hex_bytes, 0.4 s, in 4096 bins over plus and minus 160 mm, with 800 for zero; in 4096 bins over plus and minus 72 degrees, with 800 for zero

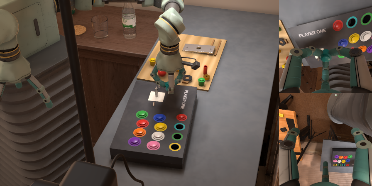R -364 748 943, 0 100 0, 67 0 74, 142, tips 0 -82 147, 71 41 147, -71 41 147. L 60 891 1164, -1 100 0, 8 0 -100, 18, tips 0 18 132, 14 -8 132, -15 -8 132. Base. Camera 1022, -3 61 79, 100 5 0

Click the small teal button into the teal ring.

7FE7F58028008008000008008008008008008008008008008ACBF49AC80380584EF98800800800800800800800800800800800800
